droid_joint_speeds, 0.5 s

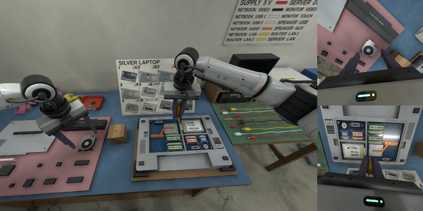R joints 81 22 -77 87 -99 99 66, 494 -86 927, 0 0 -100, 5 100 0, 17. L joints 95 68 -103 115 -92 81 -85, 403 318 889, 0 0 -100, 75 -67 0, 82. Torso joints 363. Base. Head 0 45. Camera 151 0 1335, 71 0 -71, 0 -100 0

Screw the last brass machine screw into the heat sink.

[-0.07, -0.04, 0.10, -0.02, -0.09, 0.08, 2.22, 1.00, 0.00, 0.00, 0.00, 0.00, 0.00, 0.00, 0.00, 0.36, 0.000, 0.000, 0.000, 0.000, 0.00, 0.00]
